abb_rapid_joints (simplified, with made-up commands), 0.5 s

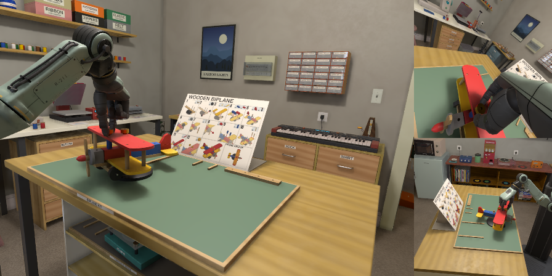R joints 64 -3 133 22 -98 -27, 333 -307 172, 1 0 -100, 89 -45 0, 15, tips 20 32 148, 21 78 150, 8 54 84, -14 50 74. Torso joints 755. Base. Camera -495 -254 332, 89 -40 -22, -40 -91 5
MoveAbsJ [63.7,-3.4,133.4,21.6,-98.1,-27.5], v10, fine, tool0;
g_MoveTo 14.5;
Set_thumb [20.4,32.3,148.3];
Set_index [21.1,78.0,150.3];
Set_middle [8.3,53.9,83.6];
Set_ring [-13.6,50.1,73.9];
Set_torso [755.1];
Set_base [0.0,0.0,0.0];

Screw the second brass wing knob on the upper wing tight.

g_MoveTo 2.4;
Set_thumb [2.6,41.2,148.0];
Set_index [38.4,69.8,150.0];
Set_middle [8.3,53.9,83.2];
Set_ring [-13.6,50.1,73.6];
Set_base [-0.2,0.0,0.0];
